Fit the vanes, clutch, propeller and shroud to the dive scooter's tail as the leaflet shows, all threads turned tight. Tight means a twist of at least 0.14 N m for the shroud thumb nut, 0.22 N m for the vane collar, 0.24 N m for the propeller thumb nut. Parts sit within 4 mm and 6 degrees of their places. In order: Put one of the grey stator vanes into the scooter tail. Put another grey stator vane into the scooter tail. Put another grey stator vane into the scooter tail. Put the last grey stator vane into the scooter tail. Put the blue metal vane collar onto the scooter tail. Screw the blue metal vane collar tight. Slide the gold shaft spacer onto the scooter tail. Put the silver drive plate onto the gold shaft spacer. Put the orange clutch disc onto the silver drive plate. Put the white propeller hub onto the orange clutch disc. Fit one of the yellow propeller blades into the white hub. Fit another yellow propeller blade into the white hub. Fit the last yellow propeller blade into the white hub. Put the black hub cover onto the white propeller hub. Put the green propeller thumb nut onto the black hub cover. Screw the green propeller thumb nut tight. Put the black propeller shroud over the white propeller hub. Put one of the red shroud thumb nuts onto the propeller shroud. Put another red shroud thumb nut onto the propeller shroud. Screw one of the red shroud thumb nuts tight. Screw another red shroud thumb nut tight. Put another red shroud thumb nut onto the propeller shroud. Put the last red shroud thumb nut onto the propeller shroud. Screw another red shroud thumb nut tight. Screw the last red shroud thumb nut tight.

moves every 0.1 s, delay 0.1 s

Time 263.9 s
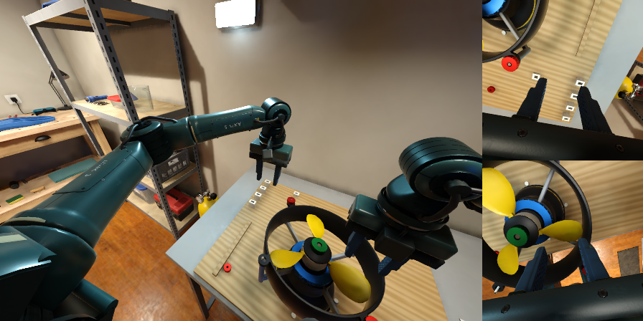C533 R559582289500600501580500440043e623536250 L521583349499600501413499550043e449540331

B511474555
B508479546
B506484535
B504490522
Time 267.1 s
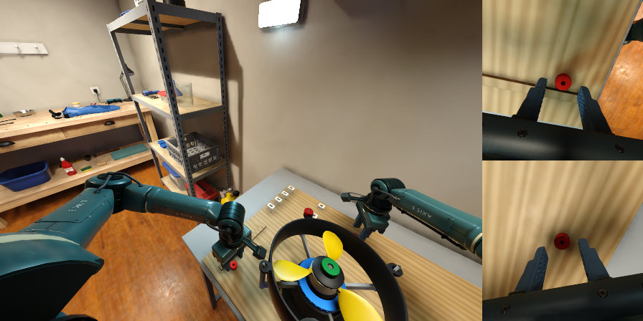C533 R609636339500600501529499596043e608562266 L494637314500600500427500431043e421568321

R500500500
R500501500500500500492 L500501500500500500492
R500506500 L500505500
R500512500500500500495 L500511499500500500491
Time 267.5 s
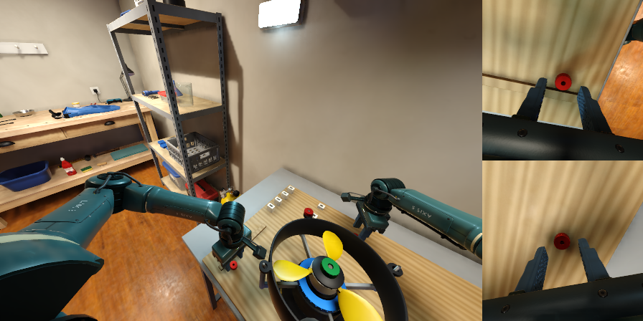C533 R609636339500600501528499596039e608562266 L494637314500600500427500431042e421568321

R500514500 L500513499
R499513500 L500512500
R500508500 L500508500
hold
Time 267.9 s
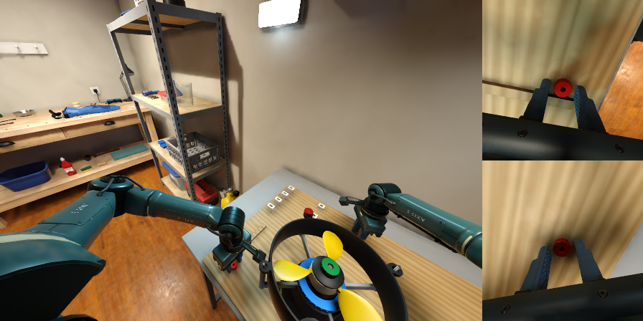C533 R609641339500600501528499596034e606565267 L494642314500600500427500431033e421571321

hold
R500500500500500500480 L500499500500500500480
hold
hold
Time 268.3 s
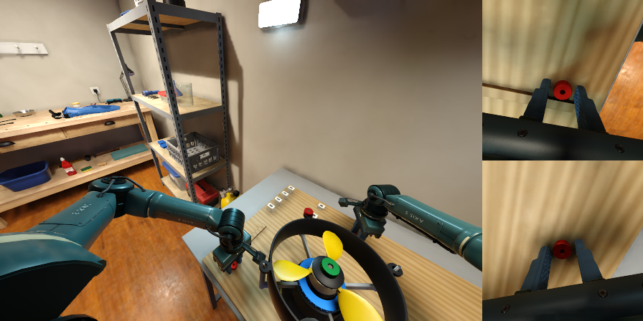C533 R609642339500600501528499596030e606565267 L494643314500600500427500431030e421571321

hold
hold
hold
R497484496500494500500 L497485501500499500500
R494469490500487500500 L494468501500497500500
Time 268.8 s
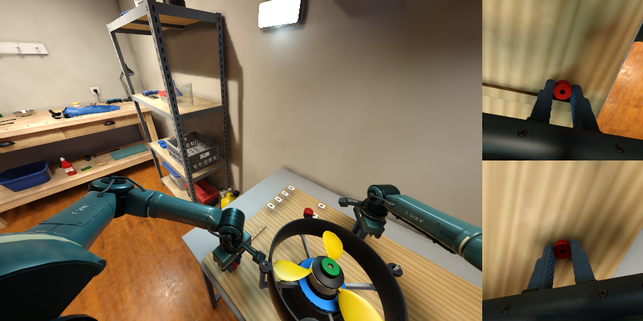C533 R609642339500600501528499596023e605565267 L494643314500600500427500431023e421571321

R490462481500478501500 L495454497500491500500
R485464473499469501500 L499448492500482500500e496479505
R484465471499465501500 L505450487499474500500e505482507
R483465470500465501500 L510455482499468500500
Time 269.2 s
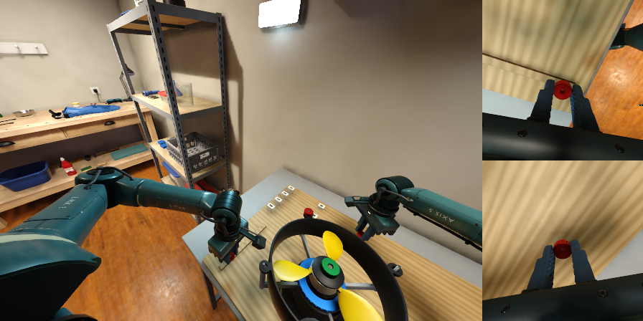C533 R604627331500600501496499600023e616557258 L493624313500600501438501421023e418563322

R483465470500464501500 L514461480500465500500
R483465470499464501500 L516465480500464500500
R483464470499464501500 L516466480499464499500
R483464470500464500500 L516466480499465499500e528486510
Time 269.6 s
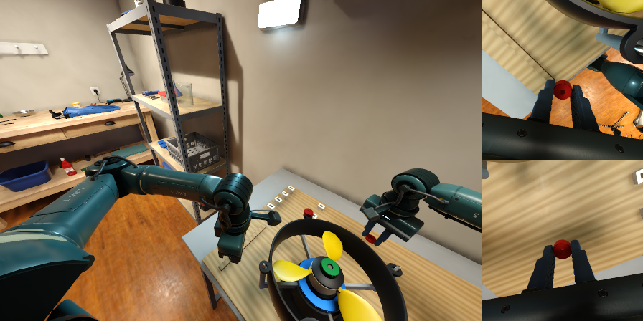C533 R597612318499600501445498583023e624550248 L498607304500600501485501401023e426560326

R483465471500465500500 L516467479499465500500e529473511
R483465471499465501500 L516467479499464500500e530471509
R483465471499464501500 L516469480499464499500e527470506
R484467472500466501500e503494493 L515475481499467499500e524468503
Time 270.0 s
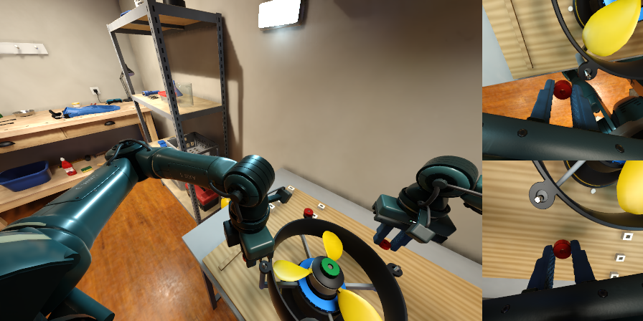C533 R589596305499600501410498543023e628544239 L505591295501600500538500408023e439550330

R488480478500474501500e503491489 L510493487499477500500e517483502
R492496486500483501500 L505510494500488500500e507501501
R496501494500491500500 L501511499
L500504500
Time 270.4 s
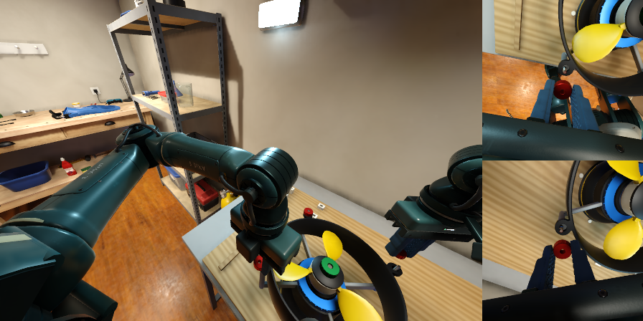C533 R584588295498600501400498505023e629540235 L509587290502600501568499427023e446542331

hold
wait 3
R499500500
L500500501
R499500501
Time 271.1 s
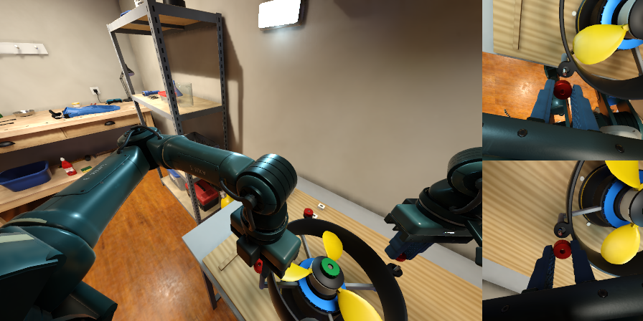C533 R584588295498600501400498502023e629540235 L509589289502600501569499427023e446543331

hold
R500500500
R500500498 L500501501
R500503492 L505503505
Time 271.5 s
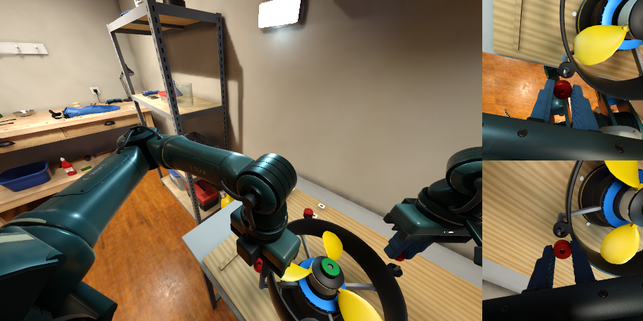C533 R583588295498600501400498502023e629540235 L509589290502600501569499427023e446543331

R500505486 L510506509
R500506490 L507506507
R500505497 L502505502
R500505500 L500505501
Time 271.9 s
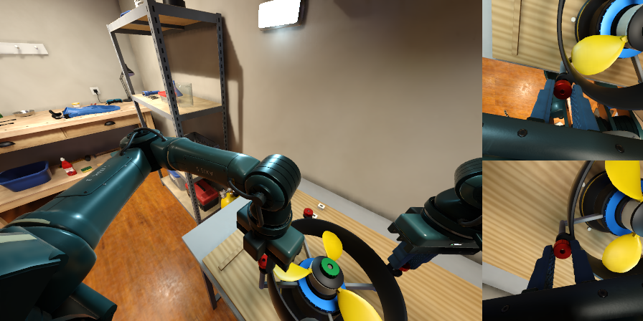C533 R583590291498600501400498502023e630541232 L512591292502600501569499427023e447544331

R500505500 L500505500
R500505499 L501505500
R499505500 L500505500
R499503500
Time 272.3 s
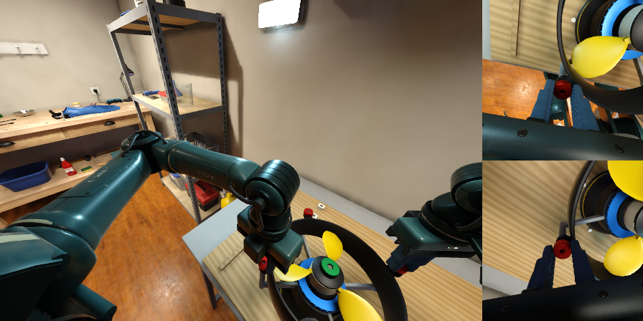C533 R583592291498600501400498502023e630542231 L512593292502600501569499427023e447546331

hold
hold
R500502500499524501500 L500501500500523500500
R500502500499549501500 L500501500501547500500
R499501500498557500500 L500501500501555500500
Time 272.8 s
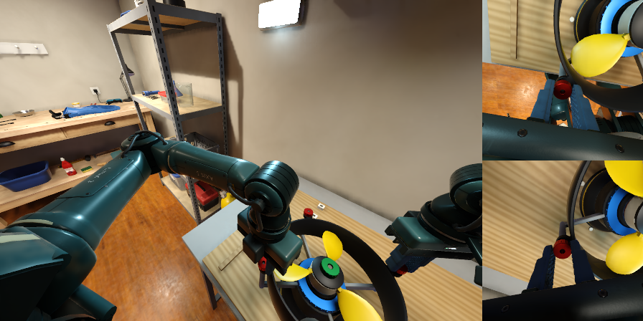C533 R583592291498600501401498516023e630542231 L512593292502600500558499418023e446546331

R499501500498557500500 L500501500501555500500
R499501500499558501500e500498498 L500501500501556500500
R499501500499558501500 L500501500501556500500
R499501500499558500500 L500500500501556500500
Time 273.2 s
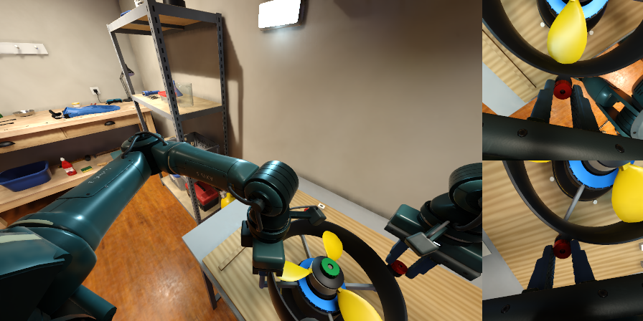C533 R583592291498600500449499586022e630542231 L512593292502600500478501402023e447547331

R499501500499558500500 L500500500501556500500
R499501500499558501500e499497500 L500500500502556500500
R499501500499557501500 L500500500502556500500
R499501500499557500500 L500500500501555501500e502497500
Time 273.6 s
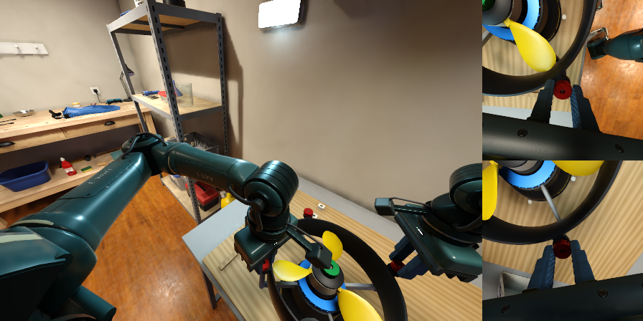C533 R583592291498600500534500594022e630542231 L512593292502600500412502452023e447547331

R499501500499558500500 L500500500501555501500
R499500500499557500500 L500500500501555500500
R499500500499557500500 L500500500501555500500
R499500501499557500500e500497500 L500500501501555500500
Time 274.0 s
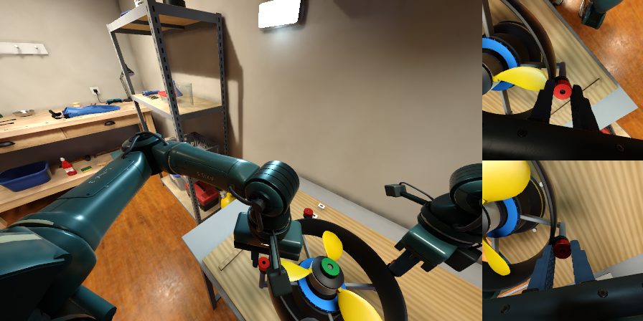C533 R583592291498600500594502534022e630541231 L512593292502600500406502534023e447547331

R499500501499558500500 L500500500501555500500
R499500500499558500500 L500500500501555500500
R500500500499557500500 L500500500502556500500e501497500
R500501500499557500500 L500500500502556500500
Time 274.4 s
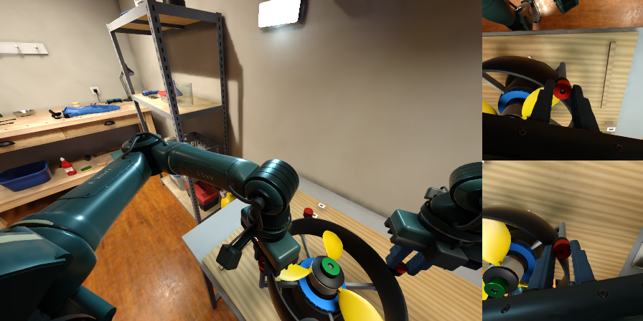C533 R583592291498600500586502450022e630540231 L512593292502600500462501593023e447547331

R500501500499558500500 L500500500501552501500
R500500500499558500500e501497498 L500500500501532500500
R500500500499558500500 L500500500500511500500
R500500501499557500500
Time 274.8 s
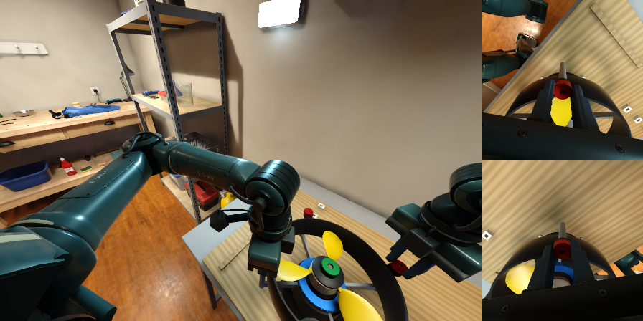C533 R583592291498600500517501401022e630540231 L512593292502600500530499595023e447547331

R500500501499553500500 L500500500500500500500
R500500500499533500500
R500500500500511500500
hold
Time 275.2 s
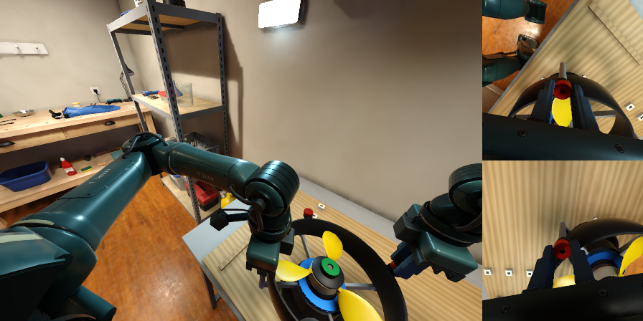C533 R583593291498600500448499415022e630541231 L512593292502600500532499595023e447547331

hold
R500500500500499500511 L500500500500499500510
R500500500500494500500 L500501500500493500500
R500500500501475500500 L500501500500475500500
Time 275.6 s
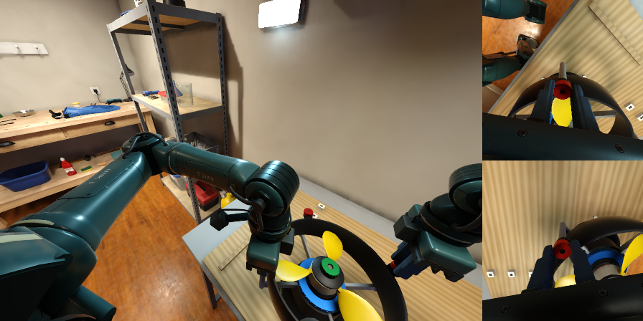C533 R583593291498600500447499415028e630541231 L512593292502600500531499595026e447547331

R500500500501455500500e501498498 L500500500499456500500
R500500500501447500500 L500500500499447500500
R500499500501446500500 L500500500499446500500
R500500500501446500500 L500500500499446500500
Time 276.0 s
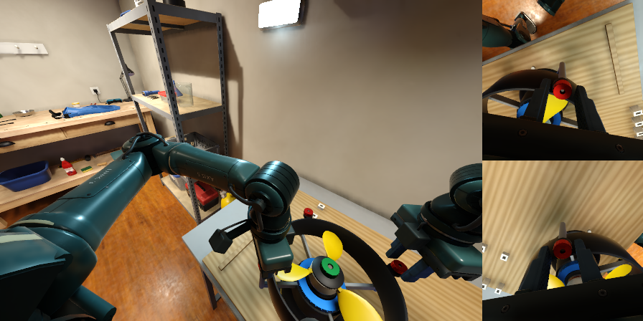C533 R583592291498600500502501400033e630540231 L512593292502600501475500597033e447547331

R500500500502446500500 L500500500499445500500
R500500500502446500500e500499499 L500500500499445500500
R500500500501445500500 L500500500498445499500
R500500500501445500500 L500500500498446499500e497497500
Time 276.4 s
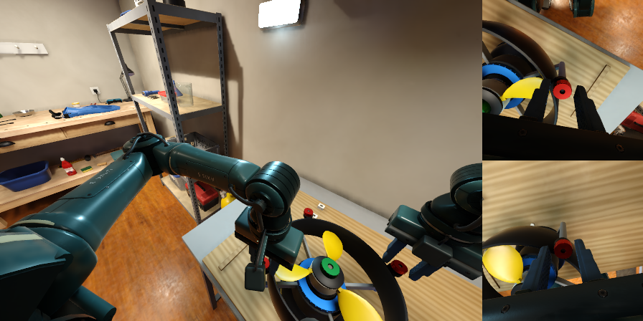C533 R583592291497600501575502434033e630541231 L512593292502600501411501546033e447547331

R500500500501445500500 L500500500499446500500
R500500499502446500500 L500500500499446501500
R500501500502446500500 L500500500499445500500
R500500500501445500500e499498501 L500500500499445500500
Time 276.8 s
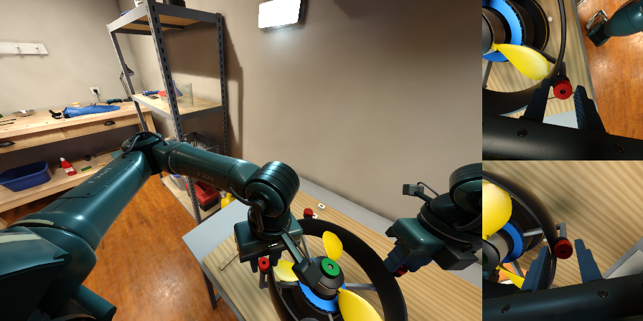C533 R583592291497600500599503511033e630542231 L512594292502600500406502466033e447546331

R500500500501446499500 L500500500499446500500
R500500500502446500500 L500500500499446500500
R500500500501446500500 L500500500499446500500
R500500500501446500500 L500500500499446500500
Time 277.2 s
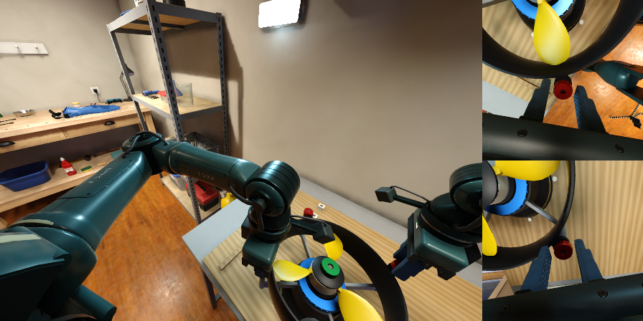C533 R583592291498600501559501581033e630542231 L512593292502600500462501408033e447546331

R500500500501446500500e499499501 L500500500499446500500
R500500500501445500500 L500500500499445500500
R500500500501445500500 L500500500499445500500
R500500500501445500500 L500500500499446500500
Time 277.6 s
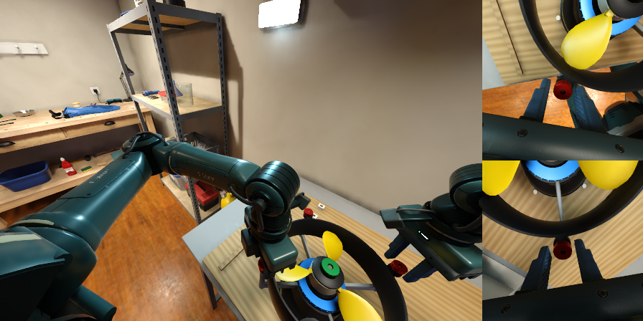C533 R583592291498600500480499598033e630542231 L512594292502600500543500410033e447547331

R500500500501446500500 L500500500499446500500e500496500
R500500500502446500500 L500500500499445500500
R500500500502446500500e501498500 L500500500499446500500
R500500500501445500500 L500500500499446500500
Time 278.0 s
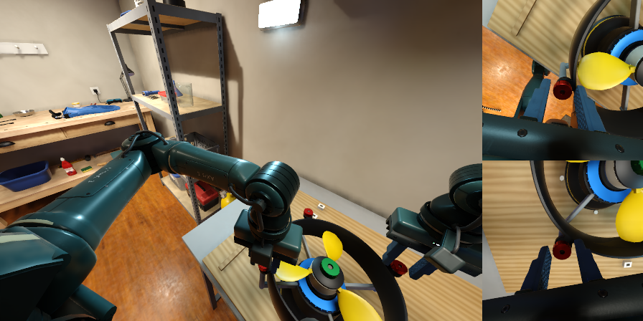C533 R583593291498600501414498551033e630543231 L512594292502600500596498471033e447546331

R500500501501449500481 L500500500499449500481
R500500500501466500500 L500500500499465500500
hold
R500500500499518500500 L500500500500518500500
